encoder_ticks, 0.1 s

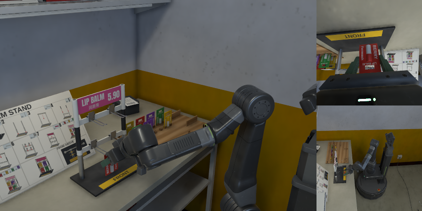R joints -54 8 97 -48 57 79, 470 254 106, 73 -6 -68, 7 100 0, 59. Torso joints 163. Base. Camera -225 885 708, 56 -73 -38, -79 -61 1
1435,2144,3150,1502,2691,2947,59,163,0,0,2048

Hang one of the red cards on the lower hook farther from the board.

1440,2147,3146,1503,2689,2942,55,163,0,0,2048
